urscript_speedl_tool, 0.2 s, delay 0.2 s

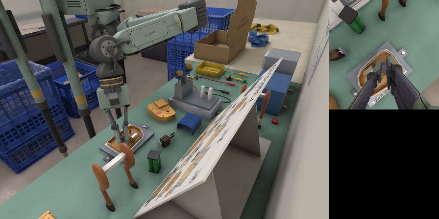R -141 410 445, 9 94 -33, -96 0 -26, 9. Base. Camera 461, -2 58 81, 100 3 0

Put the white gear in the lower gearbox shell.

speedl(in_tool([0.000, 0.000, -0.003, 0.00, 0.00, 0.00]), a=5)
rq_move(204)
set_base([0.000, 0.000, 0.00])
